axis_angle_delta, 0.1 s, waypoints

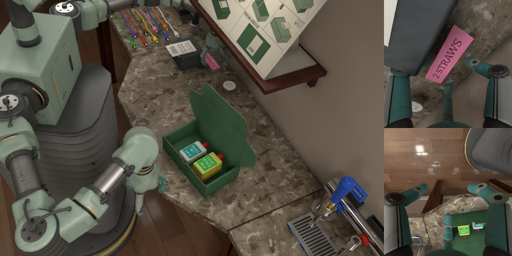R 402 -303 140, 0 0 -100, -1 100 0, 87, tips 0 -52 147, 45 26 147, -44 26 147. L 569 461 25, 4 3 -100, -9 100 3, 75, tips 0 46 147, 40 -23 147, -39 -23 146. Base. Camera 529 -802 1075, -1 63 -77, 99 10 7

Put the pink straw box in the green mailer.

right position: 0.0 -0.1 0.0; rotation: 0.53 -0.84 -0.15 0.8; gripper: 8.8; thumb: 0.0 0.0 0.0; index: 0.0 0.0 0.0; middle: 0.0 0.0 0.0
left position: 0.0 0.1 -0.5; rotation: 0.10 -0.22 -0.97 0.4; gripper: 7.6; thumb: 0.0 0.0 0.0; index: 0.0 0.0 0.0; middle: 0.0 0.0 0.0
base: 0.0 0.0 0.0
